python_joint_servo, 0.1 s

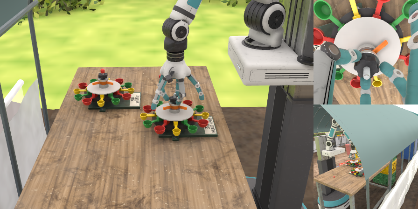R joints -26 16 134 1 31 95, 390 168 121, -1 0 -100, 36 -93 -1, 36, tips 0 -25 144, 94 -30 143, 23 18 146, -14 19 144, -89 -29 145. Torso joints 725. Base. Camera 461 1385 722, 0 -89 -46, -100 1 -1
arm.servo_j([-0.462, 0.275, 2.334, 0.016, 0.544, 1.653])
arm.gripper.move(0.036)
arm.move_thumb(0.000, -0.025, 0.144)
arm.move_index(0.094, -0.030, 0.143)
arm.move_middle(0.023, 0.018, 0.146)
arm.move_ring(-0.014, 0.019, 0.144)
arm.move_little(-0.089, -0.029, 0.145)
torso.move(0.725)
base.move(0.000, 0.000, 0.000)

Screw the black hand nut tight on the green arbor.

arm.servo_j([-0.458, 0.233, 2.331, 0.013, 0.586, 1.651])
arm.gripper.move(0.037)
arm.move_thumb(0.000, -0.024, 0.144)
arm.move_index(0.095, -0.031, 0.142)
arm.move_middle(0.022, 0.018, 0.146)
arm.move_ring(-0.014, 0.021, 0.144)
arm.move_little(-0.091, -0.029, 0.144)
